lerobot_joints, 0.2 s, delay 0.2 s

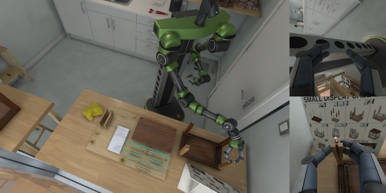R joints -24 40 71 -23 -46 134, 830 -44 1028, 68 -53 -50, -62 -78 -1, 20, tips 0 -19 145, 12 18 145, -12 18 145. L joints -8 -52 136 0 -106 -150, -12 189 811, -84 -21 -50, 42 33 -84, 41, tips 0 30 146, 12 -29 146, -12 -29 147. Torso joints 576. Base. Camera 787 -696 2038, -50 24 -83, 34 94 6
{"right_j1.pos": -23.6, "right_j2.pos": 39.5, "right_j3.pos": 71.4, "right_j4.pos": -22.9, "right_j5.pos": -46.0, "right_j6.pos": 133.9, "right_grip.pos": 16, "right_thumb_x.pos": 0.0, "right_thumb_y.pos": -19.2, "right_thumb_z.pos": 145.1, "right_index_x.pos": 11.5, "right_index_y.pos": 17.7, "right_index_z.pos": 145.4, "right_middle_x.pos": -11.5, "right_middle_y.pos": 17.6, "right_middle_z.pos": 145.2, "left_j1.pos": -8.2, "left_j2.pos": -51.8, "left_j3.pos": 135.8, "left_j4.pos": 0.1, "left_j5.pos": -105.9, "left_j6.pos": -149.7, "left_grip.pos": 33, "left_thumb_x.pos": 0.0, "left_thumb_y.pos": 29.9, "left_thumb_z.pos": 145.7, "left_index_x.pos": 11.5, "left_index_y.pos": -28.5, "left_index_z.pos": 146.2, "left_middle_x.pos": -11.5, "left_middle_y.pos": -28.7, "left_middle_z.pos": 146.6, "t1.pos": 576.2, "forward.pos": 0.0, "left.pos": 0.0, "turn_left.pos": 0.0}

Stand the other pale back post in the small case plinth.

{"right_j1.pos": -23.6, "right_j2.pos": 38.8, "right_j3.pos": 70.9, "right_j4.pos": -23.2, "right_j5.pos": -45.3, "right_j6.pos": 134.6, "right_grip.pos": 4, "right_thumb_x.pos": 0.0, "right_thumb_y.pos": 6.3, "right_thumb_z.pos": 133.4, "right_index_x.pos": 11.5, "right_index_y.pos": -1.3, "right_index_z.pos": 138.0, "right_middle_x.pos": -11.5, "right_middle_y.pos": -3.5, "right_middle_z.pos": 136.1, "left_j1.pos": -8.3, "left_j2.pos": -51.9, "left_j3.pos": 135.8, "left_j4.pos": 0.1, "left_j5.pos": -105.9, "left_j6.pos": -149.7, "left_grip.pos": 32, "left_thumb_x.pos": 0.0, "left_thumb_y.pos": 29.7, "left_thumb_z.pos": 145.7, "left_index_x.pos": 11.5, "left_index_y.pos": -28.6, "left_index_z.pos": 146.1, "left_middle_x.pos": -11.5, "left_middle_y.pos": -28.4, "left_middle_z.pos": 146.5, "t1.pos": 576.2, "forward.pos": 0.0, "left.pos": 0.0, "turn_left.pos": 0.0}
